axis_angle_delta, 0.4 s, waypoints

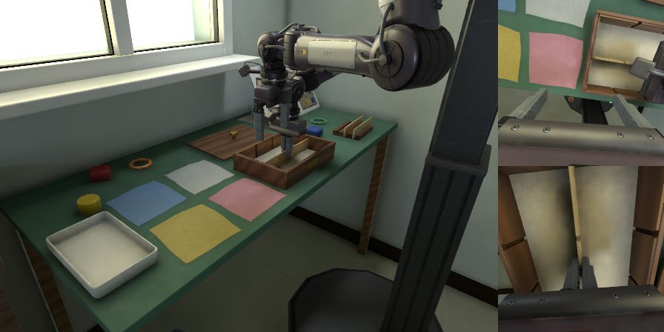R 352 -33 38, 0 1 -100, 100 -7 0, 4. L 308 128 180, 0 0 -100, 0 -100 0, 110. Base. Camera -126 826 482, 53 -72 -45, -81 -59 0

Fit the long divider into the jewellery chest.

right position: 0.0 0.0 -0.1; rotation: -0.91 0.26 0.32 0.5; gripper: 2.4
left position: 0.0 -0.1 0.0
base: 0.0 0.0 0.0
